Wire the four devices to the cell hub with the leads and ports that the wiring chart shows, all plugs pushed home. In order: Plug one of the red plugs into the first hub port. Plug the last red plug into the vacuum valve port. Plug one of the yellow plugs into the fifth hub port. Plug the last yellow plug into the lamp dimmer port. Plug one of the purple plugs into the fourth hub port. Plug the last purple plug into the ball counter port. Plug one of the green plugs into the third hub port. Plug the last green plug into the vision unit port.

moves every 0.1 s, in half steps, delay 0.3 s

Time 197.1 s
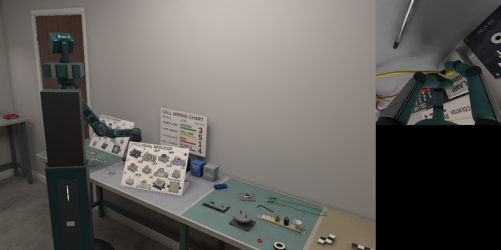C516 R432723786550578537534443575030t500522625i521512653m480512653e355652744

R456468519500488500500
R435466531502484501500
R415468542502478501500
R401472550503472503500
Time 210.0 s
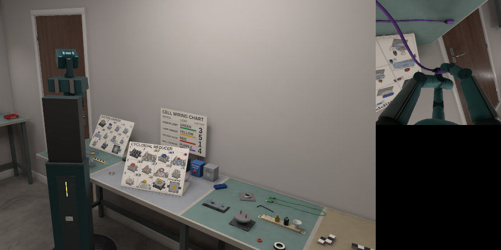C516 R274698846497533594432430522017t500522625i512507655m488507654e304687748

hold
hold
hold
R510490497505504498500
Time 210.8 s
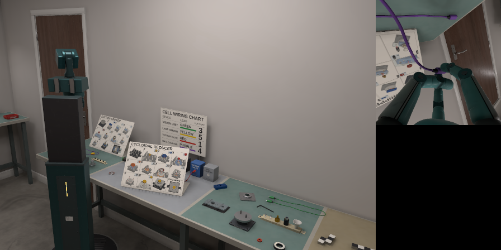C516 R276696846500530596431431522017t500522625i512507655m488507654e305688747

R554434482521516495500
R553422486525516497500
R549414489527516497500
R548404493529516498500
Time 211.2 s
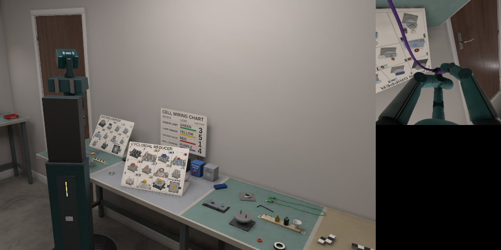C516 R287684842510517598431430519017t500522625i512507655m488507654e308689743

R543398493530518499500
R538392495532516501500
R531388497533514502500
R525386501533512502500
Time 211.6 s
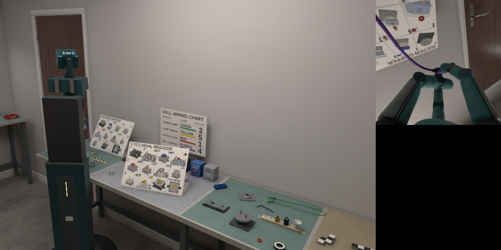C516 R297663840521497598432428513017t500522625i512507655m488507654e308689744

R518384505532512501500
R512380507532510501500
R505376508534508500500
R499374513534504500500
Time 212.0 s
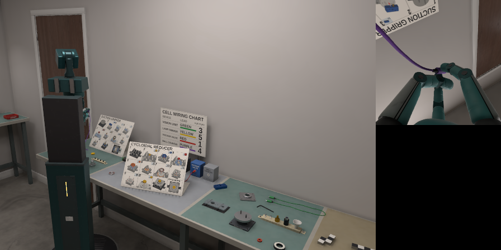C516 R303639840530476592434425502017t500522625i512507655m488507654e303687751

R492370514530502499500
R487366517529502496500
R483364517529502496500
R483364515529500496500
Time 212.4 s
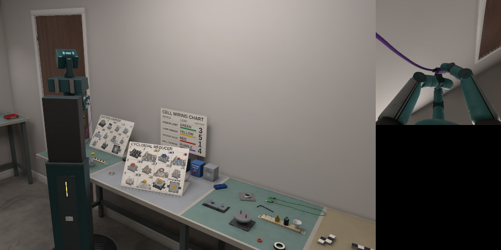C516 R303611842534455583434426487017t500522625i512507655m488507654e293680764

R487364512528500494500
R496368505524502492500
R504374500522504493500
R516386491521506495500
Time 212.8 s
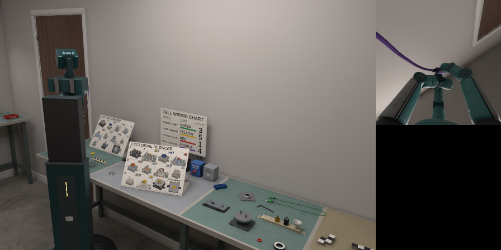C516 R300582845533438571431432473017t500522625i512507655m488507654e283667780

R525398484520510497500
R540414479518512498500
R553428473515516499500
R570444463514520503500
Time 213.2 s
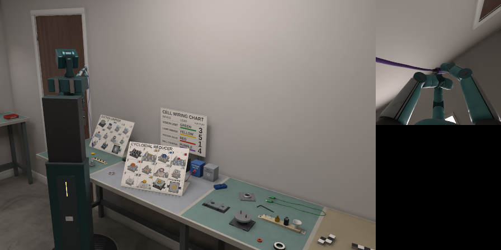C516 R303557843534427559427440467017t500522625i512507655m488507654e278653792

R582458454513522505500
R594472446514526508500
R604482437513530509500
R609492428515532512500
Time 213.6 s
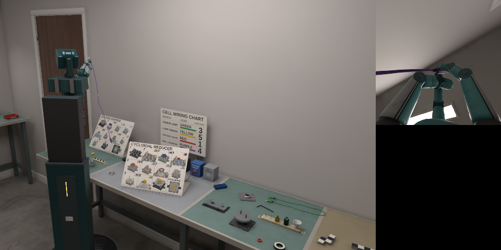C516 R317544835542422546424442471017t500522625i512507655m488507654e281644799

R610500420515534512500
R606504414515534512500
R601504410515534512500
R592502411515534510500
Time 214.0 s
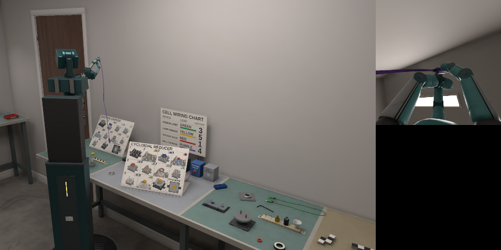C516 R339542820556422527423438482017t500522625i512507655m488507654e292642806

R581502411515532510500
R570502420513530509500
R559502426510528508500
R545504440508524507500
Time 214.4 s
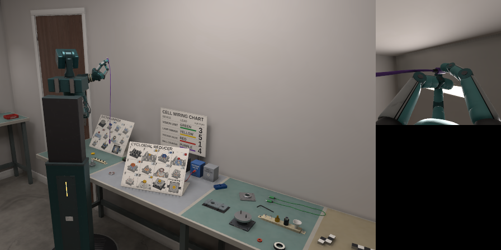C516 R359543800566425504425434494017t500522625i512507655m488507654e306639810

R533508453505520504500
R523512468500516504500
R516516480499512504500
R510518491496508505500
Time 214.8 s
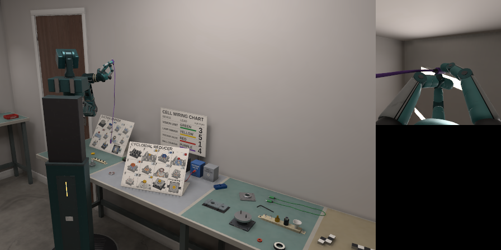C516 R370544786568428488428431503017t500522625i512507655m488507654e318637812

R505520498494508504500
R501520503492506503500
R499520504493506502500
R497520501493506502500
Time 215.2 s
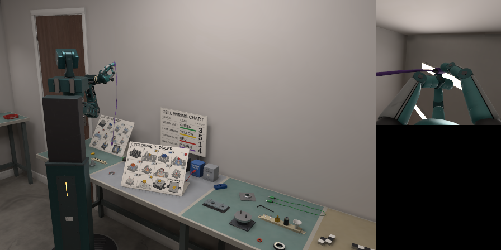C516 R372548784569430485430429511017t500522625i512507655m488507654e321639811

R498520499495506502500
R498518499495506502500
R499518497495506502500
R499518497493506502500
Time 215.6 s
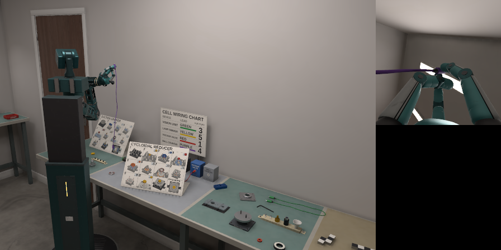C516 R372552784570430485432429517017t500522625i512507655m488507654e320644808

R501518498495506502500
hold
R500504500
R500500500498500499500
